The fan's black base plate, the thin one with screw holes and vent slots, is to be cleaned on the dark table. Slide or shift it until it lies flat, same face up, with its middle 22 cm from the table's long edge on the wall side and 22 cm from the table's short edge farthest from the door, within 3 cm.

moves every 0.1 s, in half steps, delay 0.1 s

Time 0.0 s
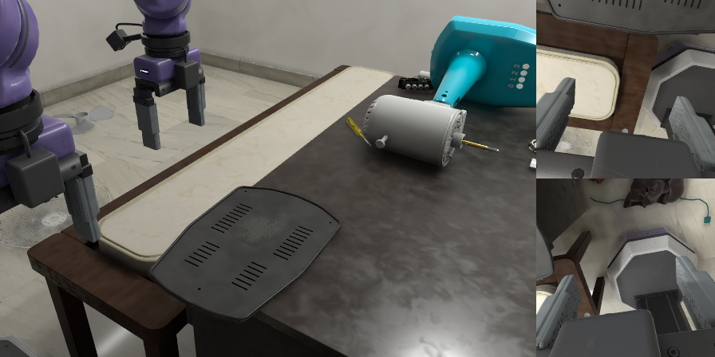C531 R450575326500600500446500416094e380517280 L465584413500600500446500416094e397487388

hold
L503502497500498500500
L512508489499496497500
L526520477498488493500
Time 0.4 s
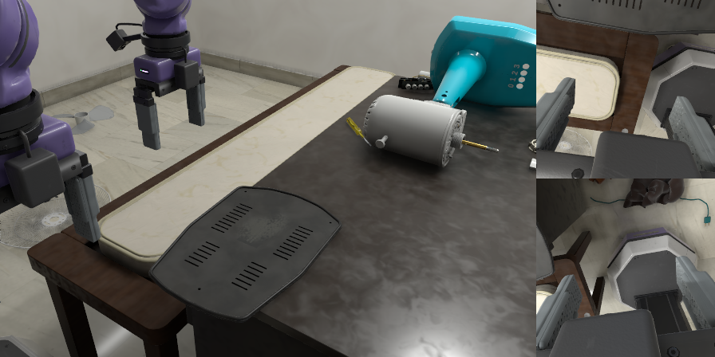C531 R450575326500600500446500416094e380517280 L465584413500600500446500416094e397487388

L547534460495482488500
L564546447495474484500
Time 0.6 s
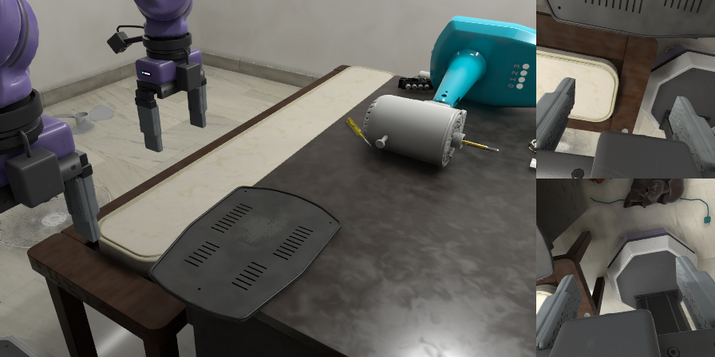C531 R450575326500600500446500416094e380517280 L466585412501600499448500415094e398487388

L575558438492470480500
L578568435492466479500e562524476
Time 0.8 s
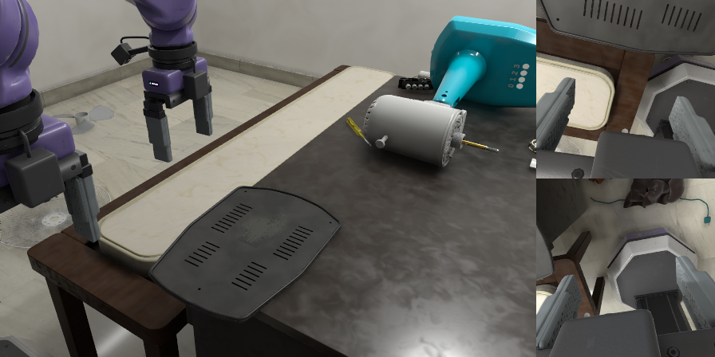C531 R450575326500600500446500416094e380517280 L470588409505600499453501412094e401488387

L578576435490466478500e567528476
L571582443490466478500e569530476
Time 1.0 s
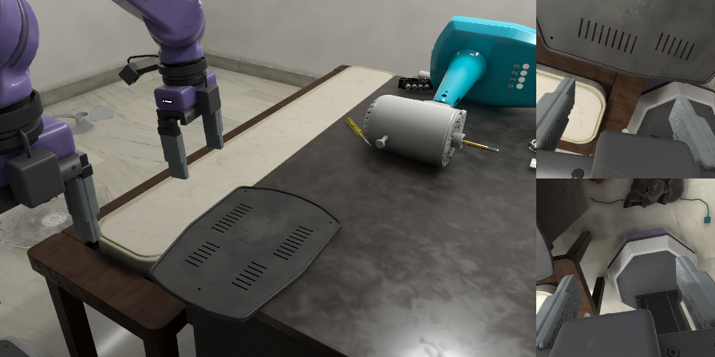C531 R450575325500600500446500416094e380517280 L476593404510599497461501408094e406489385

L560586452492468479500e568530486
L543578466494472481500e558524496
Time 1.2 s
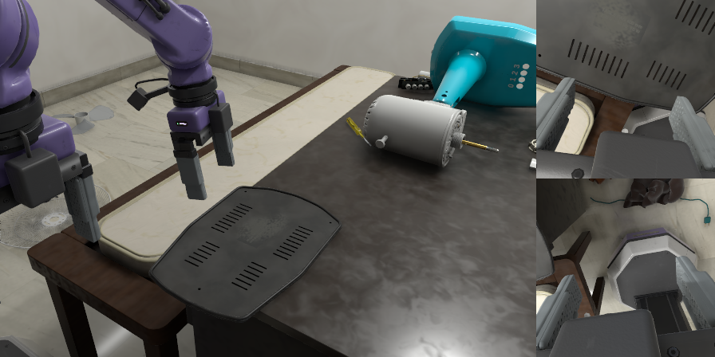C531 R450575325500600500446500416094e380518280 L482599399516599496469501405094e411492383

L526562479494478485500e545518504
L514540490
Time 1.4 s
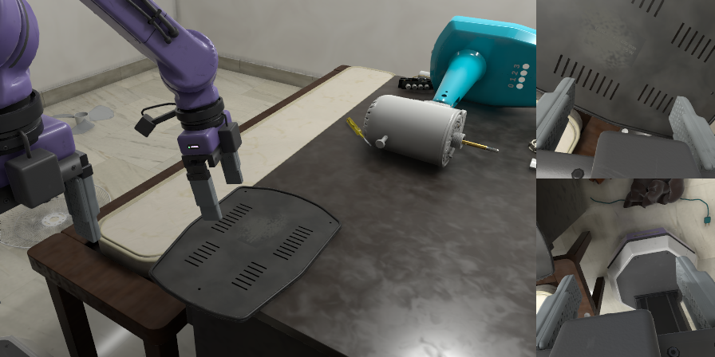C531 R450575325500600500446500416094e380518280 L486606396521598496477501403094e416494382

L506522496497492495500
hold
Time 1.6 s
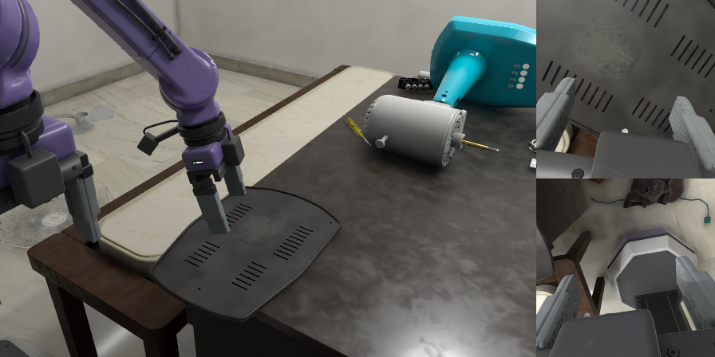C531 R450575325500600500446500416094e380518280 L488610395524597496482500402094e419495383

hold
L500500500
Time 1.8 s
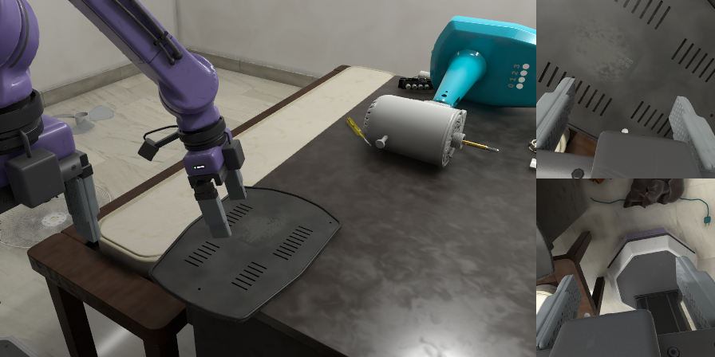C531 R450575326500600500446500416094e380518280 L488611395525597496483500401094e420495383

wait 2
L500510500
L500526500
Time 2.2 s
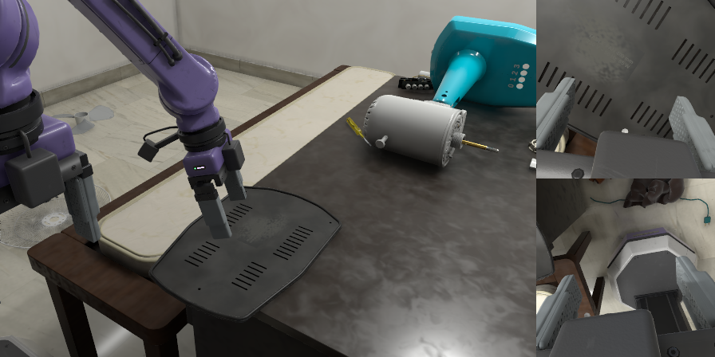C531 R450575325500600500446500416094e380518280 L488611394525597496484500401094e420495383

L500544500
L500554500
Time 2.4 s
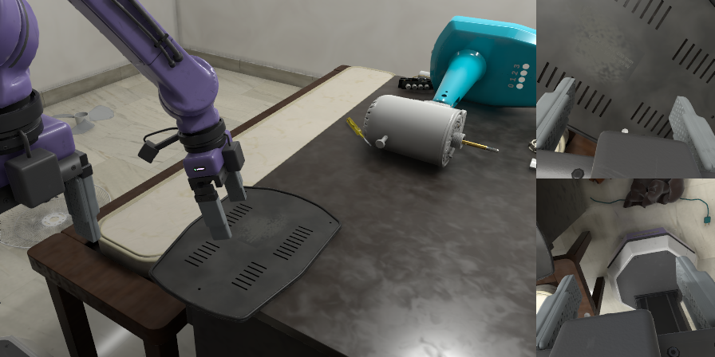C531 R450575325500600500446500416094e380518280 L488612394525597496484500401094e421495383

L500550500
L500538500
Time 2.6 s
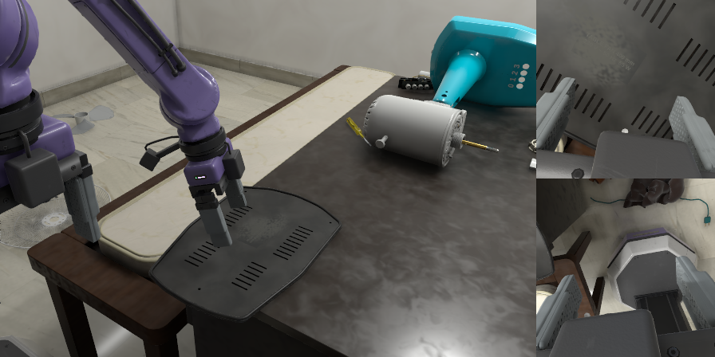C531 R450575325500600500446500416094e380518280 L488616395525597496484500401094e424497385

L500526500
L500518500
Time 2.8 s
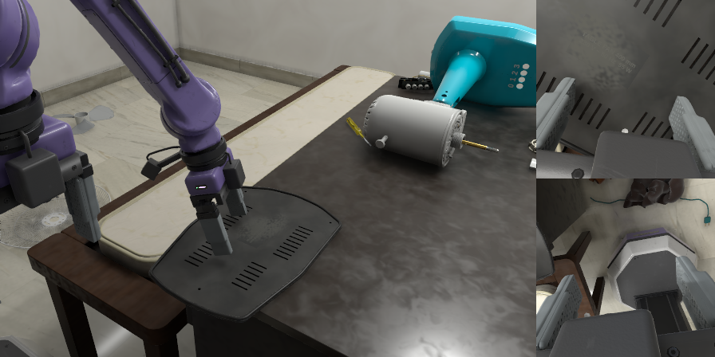C531 R450575326500600500446500416094e380518280 L488620394525597496484500401094e427498386

L503514499
L511512499
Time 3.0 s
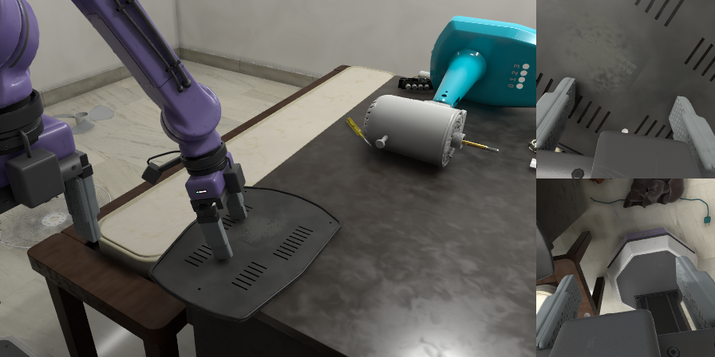C531 R450575325500600500446500416094e380518280 L488621394525597496484500401094e429498387

L528512497
L551512493
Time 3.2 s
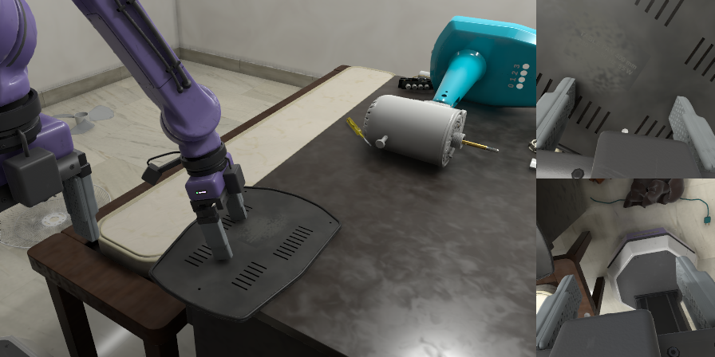C531 R450575325500600500446500416094e380518280 L488621394525597496484500401094e429498387

L575512491
L597512487e542550469
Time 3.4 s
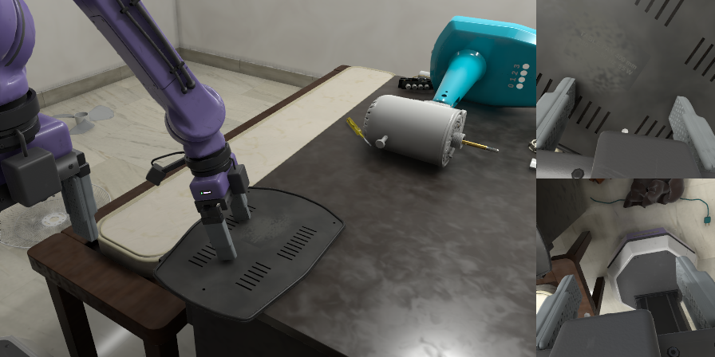C531 R449575325500600500446500416094e380518280 L491621394525597496484500401094e430500386

L612512486e550560470
L623512483e554568471
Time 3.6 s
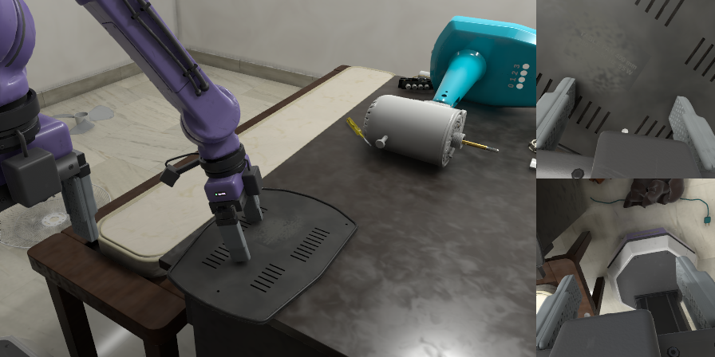C531 R449575325501600500446500416094e380518280 L497621393525597496484500401094e433503384

L627512485e557572481
L630512483e560576490
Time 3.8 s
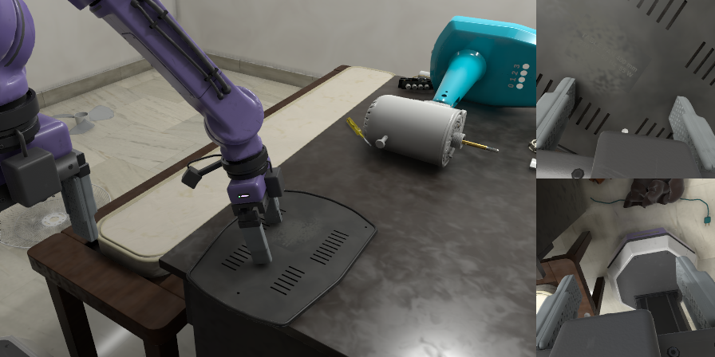C531 R450575325501600500446500416094e380517280 L506621392525597496484500401094e436507382

L630512483e562580497
L631512484e561586505
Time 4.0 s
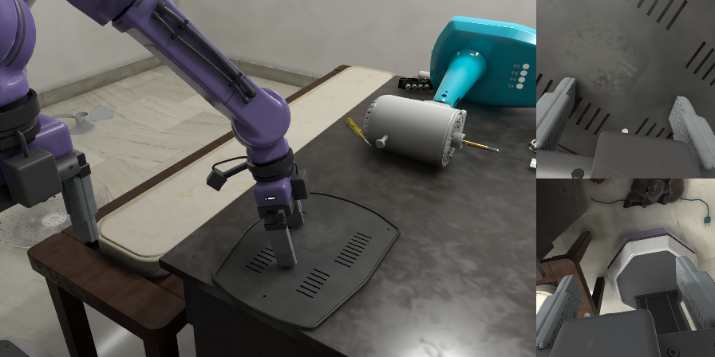C531 R450575325501600500446500416094e380518280 L515621391525597496484500401094e441513381

L630512483
L627512485
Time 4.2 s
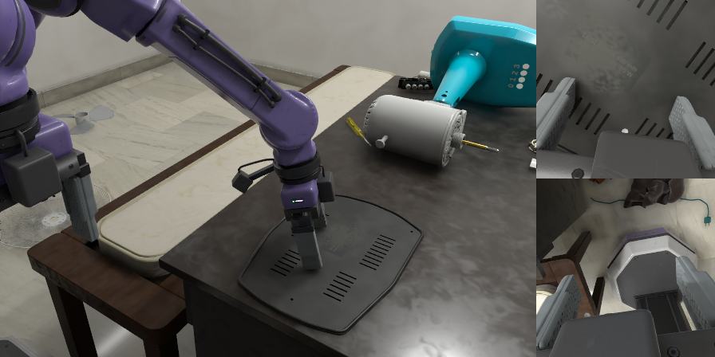C531 R450575325501600500446500416094e380517280 L525621390525597496484500401094e445518381

L618512486
L603512487
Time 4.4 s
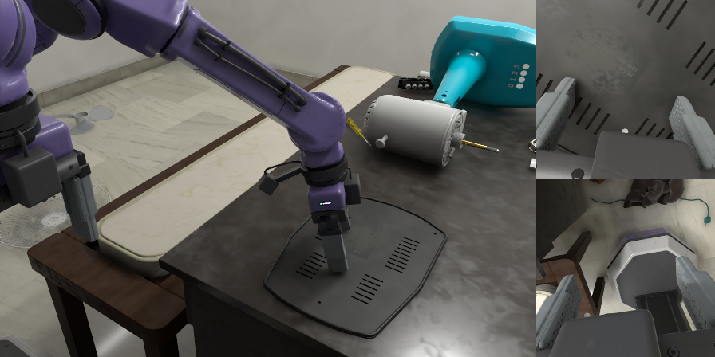C531 R450575325501600500446500416094e380518280 L534621388525597496484500401094e450525382

L581512491
L559512494
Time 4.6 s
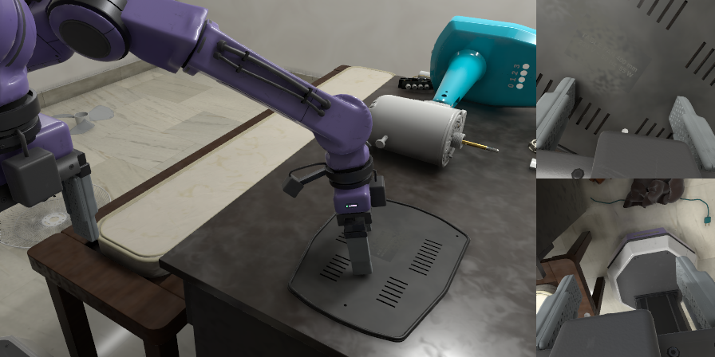C531 R450575325501600500446500416094e380518280 L543621387525597496483500401094e454532385

L537512497501500498500
hold
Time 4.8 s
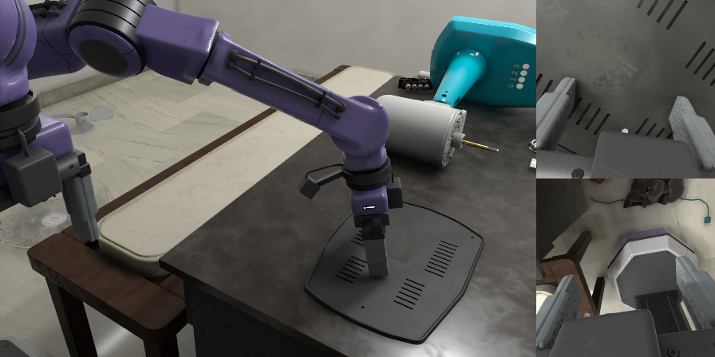C531 R450575325500600500446500416094e380518280 L548621387525597496483500401094e457537387

hold
hold
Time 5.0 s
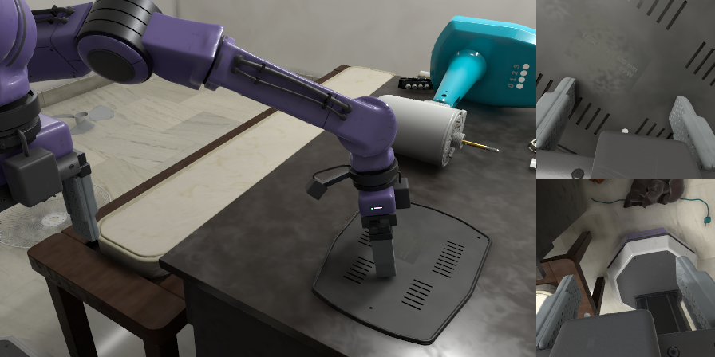C531 R450575325500600500446500416094e380518280 L550621386525597496483500401094e458539388

hold
L504510501
L504496501
L502472501
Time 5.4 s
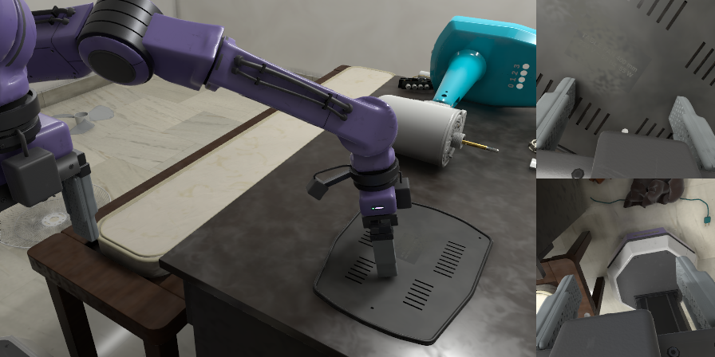C531 R450575325500600500446500416094e380518280 L550621386525597496483500401094e458540388

L495434503
L482392503
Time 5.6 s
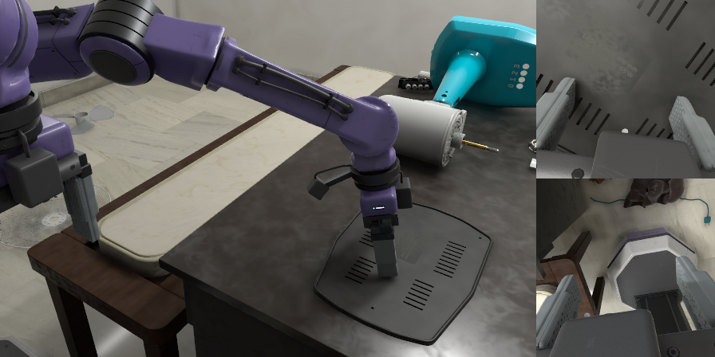C531 R450575325500600500446500416094e380518280 L551621387525597496483500401094e458539389

L460372506e454398481
L440376510e438388476
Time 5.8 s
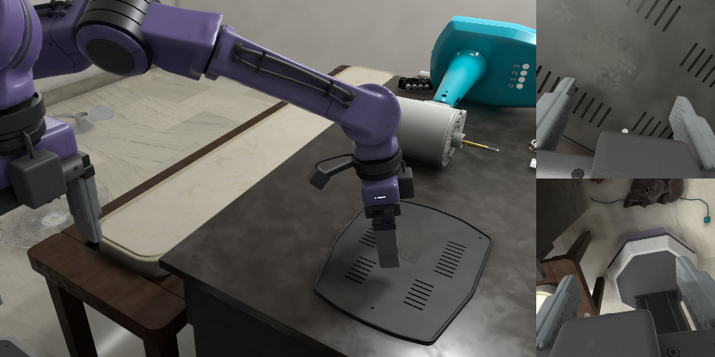C531 R450575326500600500446500416094e380518280 L550614387525597496483500401094e456534388

L433402512e437400475
L439430512
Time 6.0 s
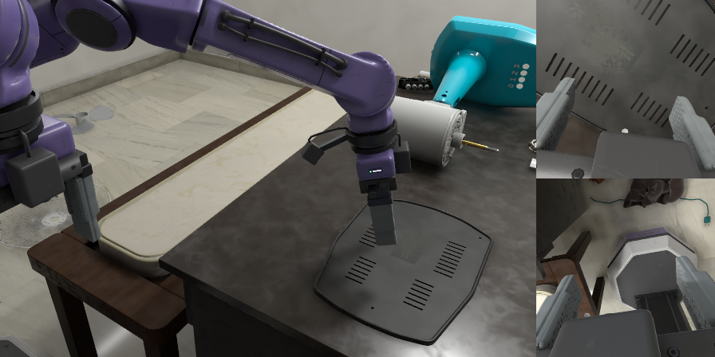C531 R450575325500600500446500416094e380518280 L546604387526597496483500401094e452526386

L458460507
hold
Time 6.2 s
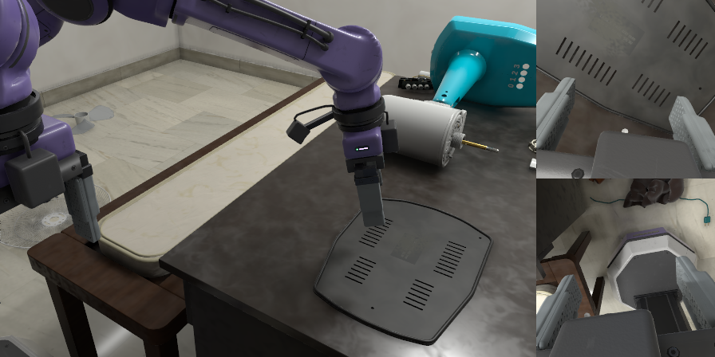C531 R450575325500600500446500416094e380518280 L541598388526596496483500401094e447519385

hold
L496500501
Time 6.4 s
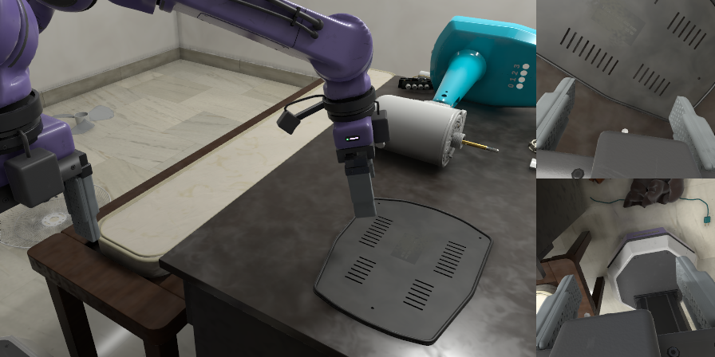C531 R450575326500600500446500416094e380518280 L539595389526596496484500401094e445516384

hold
hold
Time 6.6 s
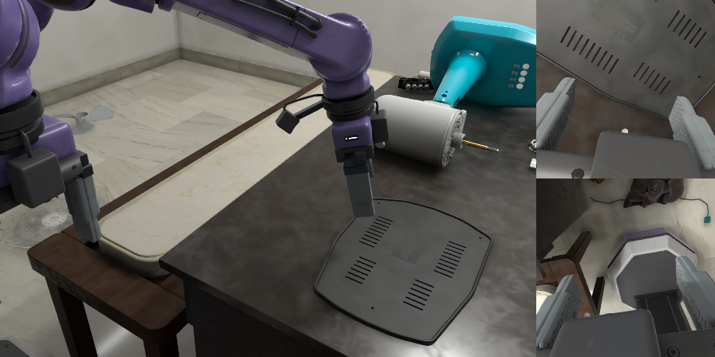C531 R450575326500600500446500416094e380518280 L539596389526597496484500401094e445516384

hold
hold
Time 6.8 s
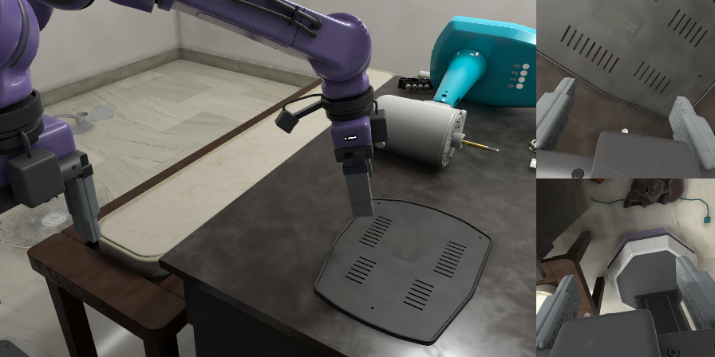C531 R450575326500600500446500416094e380518280 L538595389525597496484500401094e445516384

hold
hold
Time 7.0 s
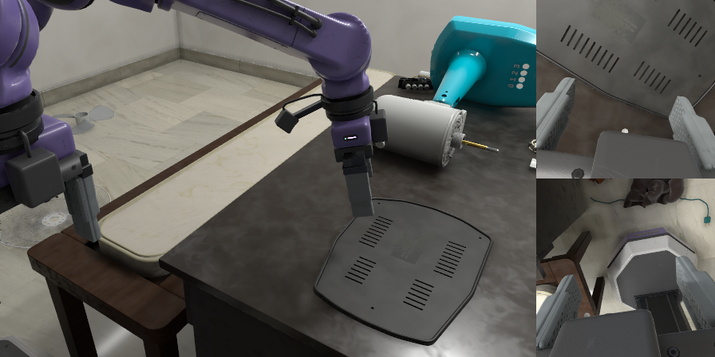C531 R450575326500600500446500416094e380518280 L538595389525597496483500401094e445516384

hold
hold
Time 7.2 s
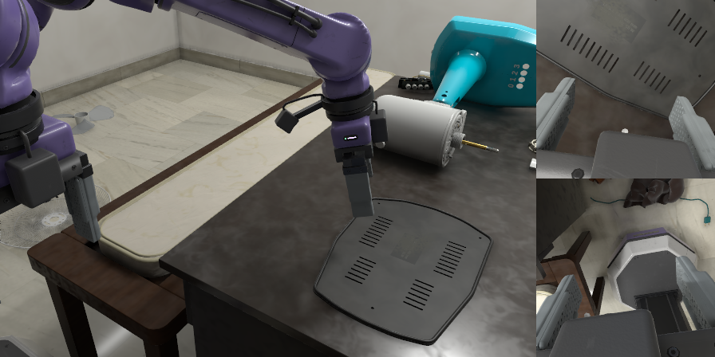C531 R450575326500600500446500416094e380518280 L538595389525597496483500401094e445516384

hold
hold
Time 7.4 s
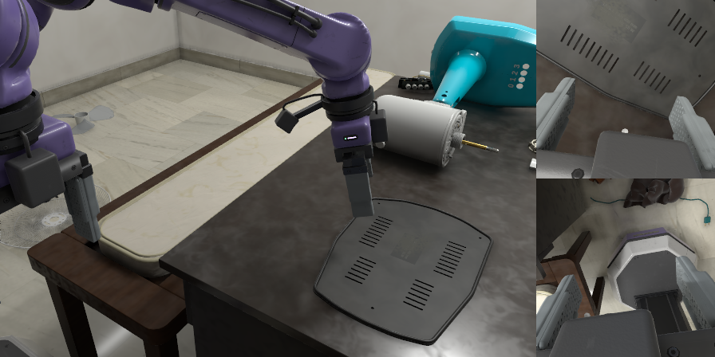C531 R450575325500600500446500416094e380518280 L538595389525597496483500401094e445516384

done
